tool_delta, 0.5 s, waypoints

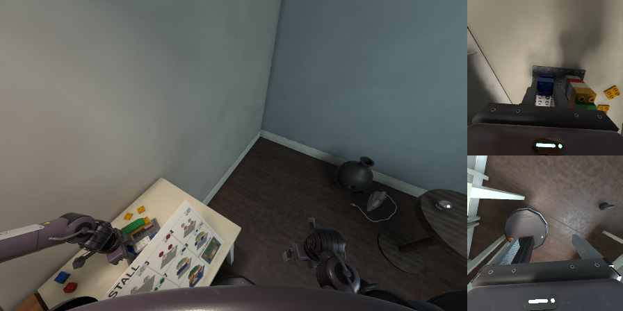R 249 686 115, 0 100 0, 100 0 2, 110. L -425 751 146, 0 100 0, -62 0 78, 30. Base. Camera 803, 0 75 67, 100 0 0

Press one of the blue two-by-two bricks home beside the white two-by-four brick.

R500500500500500500500 L500500512500500500490 B500500500
